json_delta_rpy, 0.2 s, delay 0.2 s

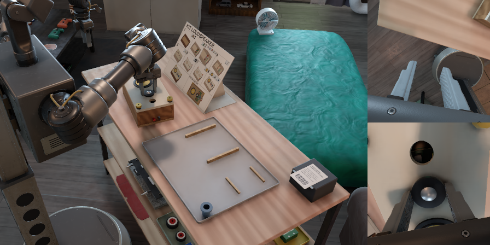R 523 76 912, 1 0 -100, -98 18 -1, 48. L 398 399 1054, 0 0 -100, -3 -100 0, 36. Base. Camera -167 -1147 1892, 45 62 -64, 81 -58 1

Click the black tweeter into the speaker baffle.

{"right": {"position": {"x": 0.1, "y": 0.0, "z": 12.0}, "grip": 0.35}}
